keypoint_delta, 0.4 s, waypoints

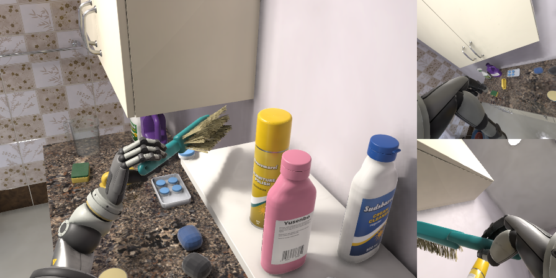R -81 418 656, 94 -16 29, -21 -97 15, 17, tips 11 24 104, 18 52 105, 3 55 105, -11 48 101, -23 51 92. L -545 328 867, 0 100 0, -41 0 -91, 81, tips 13 10 103, 18 -89 104, 3 -89 105, -11 -90 102, -24 -88 86. Camera 1877, 0 50 86, 100 -1 0

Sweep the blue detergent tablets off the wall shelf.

R490471512498530494515559483t505530486i499486495m500492497r500499499l500498500 L500500500
